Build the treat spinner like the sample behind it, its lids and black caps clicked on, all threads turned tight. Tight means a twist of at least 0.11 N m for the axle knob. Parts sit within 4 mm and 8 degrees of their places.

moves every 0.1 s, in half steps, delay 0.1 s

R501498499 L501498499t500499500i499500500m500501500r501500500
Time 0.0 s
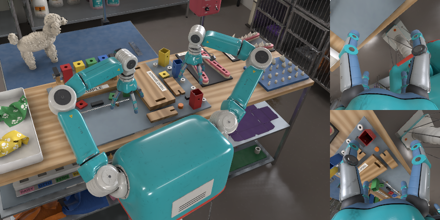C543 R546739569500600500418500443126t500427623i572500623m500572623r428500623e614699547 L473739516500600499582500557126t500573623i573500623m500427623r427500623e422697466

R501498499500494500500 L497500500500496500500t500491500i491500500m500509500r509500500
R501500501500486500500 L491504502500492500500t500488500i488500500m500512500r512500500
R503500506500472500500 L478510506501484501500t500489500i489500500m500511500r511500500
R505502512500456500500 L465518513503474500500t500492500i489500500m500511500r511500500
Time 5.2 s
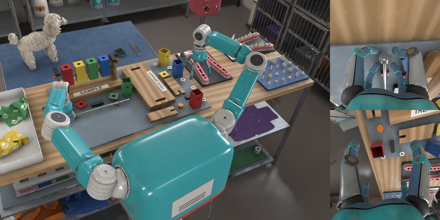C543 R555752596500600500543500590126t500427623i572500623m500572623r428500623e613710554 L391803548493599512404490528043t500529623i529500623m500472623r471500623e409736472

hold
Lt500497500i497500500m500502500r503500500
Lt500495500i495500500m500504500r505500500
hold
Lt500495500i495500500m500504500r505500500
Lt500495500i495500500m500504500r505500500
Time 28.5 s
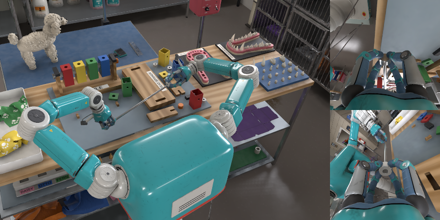C543 R520761577424519438515598512020t500484623i517500622m500518623r484500622e613733561 L450780519524595519403522513016t500514621i514500622m500485622r486500622e399711450

R496500490t501517491m504475486 Li464493471m499539462r541496451
R495502488t501517491m504475486 Li464493471m499539462r541496451
R496502490t501517491m504476486 Li464493471m499539462r541496451
R496502490t501517491m504476486 Li464493471m499539462r541496451
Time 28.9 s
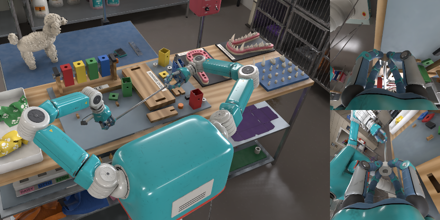C543 R519762575424519439515598512020t500484623i517500622m500518623r484500622e613733561 L449780519524595519403521513016t500514621i514500622m500485622r486500622e399711450

R495502488t501517490m505476486 Li464493471m499539461r541496451
R501496499t501517491m505476487 L501496499i464493471m499540460r541496451
R504496499500500500500t501517490i477500486m505476486 Li464493471m499540459r541496451
Rt501517491i476500486m505476487 Li464493471m499538463r541496451
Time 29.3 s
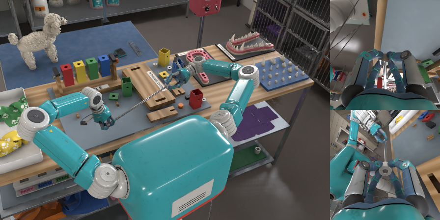C543 R519762575423520439515598512020t500484623i517500622m500518623r484500622e613733561 L449780519524595519403522513015t500514621i514500622m500485622r486500622e399711450

Rt501517490m505476486 Li464493471m499538463r541496451
Rt501517490m505476486 Li464493471m499539462r541496451
Rt501517490i475500485m505476486 Li464493471m499539461r541496451
Rt501517491m505476486 Li464493471m499539462r541496451
R501498499t501517490i476500485m505476486 Li464493471m499539462r541496451
R499500499t501517491m505476487 Li464493471m499539462r541496451
R496500496t501517490m505476486 Li464493471m499539462r541496451
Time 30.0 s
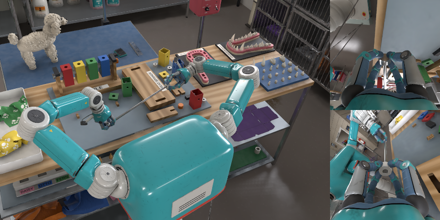C543 R519762574423520439515598512020t500484623i517500622m500518623r484500622e614733561 L449780519524595519403522513016t500514621i514500622m500485622r486500622e399711450

R493498493t501517490m505476486 Li464493471m499539462r541496451
R492498491t501517490m505476486 Li464493471m499539462r541496451
R492500491t501517491m505476486 Li464493471m499539462r541496451
R492500491t501517491m505476486 Li464493471m499539462r541496451
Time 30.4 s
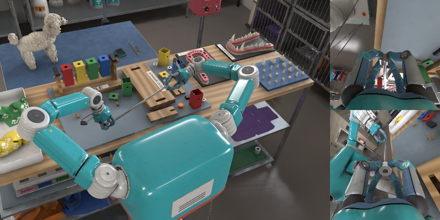C543 R517763573423520439515598512020t500484623i517500622m500518623r484500622e613734561 L449780519524595519403522513016t500514621i514500622m500485622r486500622e399711450

R492500491t501517491m505476486 Li464493471m499539462r541496451
R492498491t501517490m505476486 Li464493471m499539462r541496451
R492498491t501517490m505476486 Li464493471m499539462r541496451
R492500491t501517490m505476486 Li464493471m499539462r541496451
